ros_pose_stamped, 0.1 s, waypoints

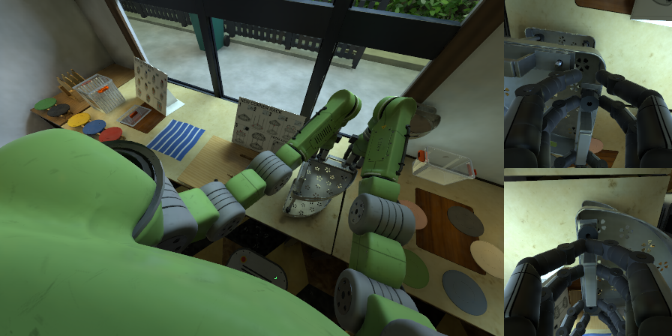R 615 -152 336, 0 0 -100, -100 -2 0, 0, tips 18 -7 141, 18 3 140, -18 15 145, -18 -10 145. L 606 -24 320, 1 0 -100, 99 13 1, 15, tips 18 16 146, 18 -15 146, -18 -17 147, -18 20 148. Base. Camera 98 30 905, 47 24 -85, 45 -89 0
right_pose: {position: {x: 0.6153, y: -0.1522, z: 0.3363}, orientation: {x: 0.713, y: -0.701, z: -0.003, w: 0.000}}
right_gripper: {position: 0.0000}
right_thumb: {thumb_x: 0.0184, thumb_y: -0.0066, thumb_z: 0.1414}
right_index: {index_x: 0.0184, index_y: 0.0030, index_z: 0.1403}
right_middle: {middle_x: -0.0184, middle_y: 0.0149, middle_z: 0.1454}
right_ring: {ring_x: -0.0184, ring_y: -0.0104, ring_z: 0.1448}
left_pose: {position: {x: 0.6060, y: -0.0236, z: 0.3196}, orientation: {x: 0.659, y: 0.752, z: 0.003, w: 0.001}}
left_gripper: {position: 0.0146}
left_thumb: {thumb_x: 0.0184, thumb_y: 0.0157, thumb_z: 0.1459}
left_index: {index_x: 0.0184, index_y: -0.0149, index_z: 0.1463}
left_middle: {middle_x: -0.0184, middle_y: -0.0167, middle_z: 0.1468}
left_ring: {ring_x: -0.0184, ring_y: 0.0204, ring_z: 0.1479}
base: {forward: 0.0000, left: 0.0000, turn_left: 0.000}

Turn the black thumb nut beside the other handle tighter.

right_pose: {position: {x: 0.6152, y: -0.1524, z: 0.3377}, orientation: {x: 0.713, y: -0.701, z: -0.003, w: 0.000}}
right_thumb: {thumb_x: 0.0184, thumb_y: -0.0126, thumb_z: 0.1438}
right_index: {index_x: 0.0184, index_y: 0.0103, index_z: 0.1443}
right_middle: {middle_x: -0.0184, middle_y: 0.0086, middle_z: 0.1440}
right_ring: {ring_x: -0.0184, ring_y: -0.0046, ring_z: 0.1435}
left_pose: {position: {x: 0.6067, y: -0.0239, z: 0.3187}, orientation: {x: 0.703, y: 0.711, z: 0.003, w: 0.001}}
left_gripper: {position: 0.0148}
left_thumb: {thumb_x: 0.0184, thumb_y: 0.0153, thumb_z: 0.1461}
left_index: {index_x: 0.0184, index_y: -0.0152, index_z: 0.1466}
left_middle: {middle_x: -0.0184, middle_y: -0.0153, middle_z: 0.1462}
left_ring: {ring_x: -0.0184, ring_y: 0.0094, ring_z: 0.1449}
base: {forward: -0.0001, left: -0.0007, turn_left: 0.000}
